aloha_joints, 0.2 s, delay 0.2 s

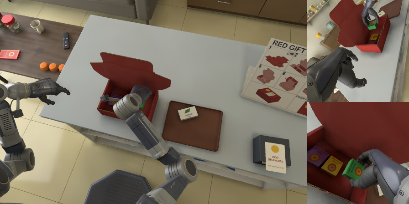R joints 20 47 -64 95 15 -89 49, 535 -54 95, 0 -1 -100, 100 0 0, 54, tips 15 13 124, 21 82 125, 4 82 126, -12 82 121, -27 78 109. L joints 54 31 -27 107 59 -104 -41, 444 270 153, 10 -10 -99, -70 70 -15, 41, tips 15 -8 124, 15 -85 125, 7 -44 74, -10 -40 66, -21 -39 59. Torso joints 588. Base. Camera 202 -251 952, 37 14 -92, 26 -96 -4
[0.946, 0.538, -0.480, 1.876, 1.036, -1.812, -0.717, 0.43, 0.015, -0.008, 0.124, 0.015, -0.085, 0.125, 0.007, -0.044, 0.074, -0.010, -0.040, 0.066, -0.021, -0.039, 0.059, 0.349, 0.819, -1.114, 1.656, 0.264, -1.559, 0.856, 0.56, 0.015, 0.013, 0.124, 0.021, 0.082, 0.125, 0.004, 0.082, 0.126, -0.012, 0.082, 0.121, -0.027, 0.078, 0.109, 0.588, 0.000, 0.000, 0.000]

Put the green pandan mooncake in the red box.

[0.946, 0.538, -0.480, 1.875, 1.036, -1.811, -0.718, 0.43, 0.015, -0.008, 0.124, 0.015, -0.085, 0.125, 0.007, -0.043, 0.074, -0.010, -0.041, 0.066, -0.021, -0.039, 0.059, 0.397, 0.707, -1.190, 1.579, 0.179, -1.395, 0.864, 0.40, 0.015, 0.024, 0.123, 0.021, 0.077, 0.125, 0.004, 0.079, 0.125, -0.012, 0.080, 0.121, -0.027, 0.078, 0.109, 0.588, 0.000, 0.000, 0.000]
